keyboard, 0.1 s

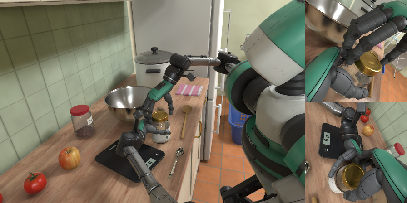R 4 408 710, 0 100 1, -90 0 -44, 81, tips 15 -1 124, 21 95 125, 4 95 125, -12 95 122, -28 96 106. L 9 468 716, 84 36 41, 44 0 -90, 76, tips 15 -1 124, 21 -92 125, 4 -93 125, -12 -93 122, -28 -97 106. Camera 525, -3 44 90, 100 6 0

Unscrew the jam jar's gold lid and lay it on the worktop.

L> x8 thumb 0 -2 0 index 0 2 0 middle 0 2 0 ring 0 2 0 little 1 5 2
